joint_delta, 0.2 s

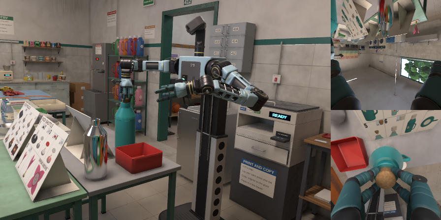R joints 87 46 -85 103 -91 93 -29, 473 -176 337, 0 0 -100, -7 -100 0, 21, tips 19 -19 130, 19 18 130, -19 19 130, -19 -19 130. L joints -16 60 22 117 107 -40 -131, 523 301 437, 75 -61 -24, 63 78 -1, 112, tips 19 94 113, 19 -94 113, -19 -94 113, -19 94 113. Torso joints 861. Base. Camera 1119 1309 590, -53 -83 -19, -85 53 5

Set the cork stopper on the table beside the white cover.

R525501505499522519505485t500506498i500489496m500488496r500511497 L499499500500500500499500t500500500i500499499m500499499r500501499 B500500500
